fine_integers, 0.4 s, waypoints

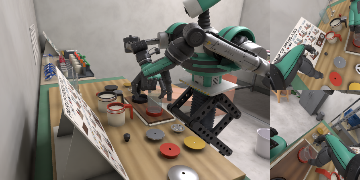R 383 114 135, -1 -1 -100, -26 97 0, 59, tips 15 9 124, 24 83 125, 7 84 125, -10 43 56, -22 42 50. L 512 322 224, 0 0 -100, -76 65 0, 89, tips 15 5 124, 24 -99 125, 6 -99 125, -10 -40 66, -22 -39 60. Base. Camera 800 831 466, -38 -85 -36, -92 40 1
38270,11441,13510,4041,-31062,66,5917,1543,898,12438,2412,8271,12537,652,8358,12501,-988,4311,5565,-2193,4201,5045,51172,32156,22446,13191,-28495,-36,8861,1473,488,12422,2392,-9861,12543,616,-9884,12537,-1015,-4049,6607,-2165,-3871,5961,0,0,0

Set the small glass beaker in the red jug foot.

38240,11418,13432,4035,-31055,65,5268,1534,790,12438,2406,8380,12537,633,8467,12501,-1001,4249,5589,-2129,4118,5086,51151,32134,22491,13171,-28518,-47,8853,1458,476,12423,2387,-9856,12545,618,-9865,12538,-1026,-4059,6553,-2099,-3875,5902,-1,2,-2
